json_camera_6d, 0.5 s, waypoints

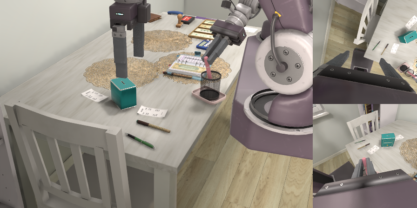R 172 -150 1292, -59 78 -21, -70 -36 62, 13. L -60 -99 906, 0 86 50, 27 -48 83, 110. Camera 676, 0 -86 -51
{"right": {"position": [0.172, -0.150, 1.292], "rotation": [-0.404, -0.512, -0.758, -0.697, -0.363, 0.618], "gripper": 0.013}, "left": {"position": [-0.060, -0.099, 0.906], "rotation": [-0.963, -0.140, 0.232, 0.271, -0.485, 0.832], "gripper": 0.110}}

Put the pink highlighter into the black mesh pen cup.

{"right": {"position": [0.184, -0.113, 1.327], "rotation": [-0.411, -0.510, -0.756, -0.694, -0.363, 0.622], "gripper": 0.000}, "left": {"position": [-0.060, -0.099, 0.906], "rotation": [-0.962, -0.139, 0.233, 0.271, -0.484, 0.832], "gripper": 0.110}}
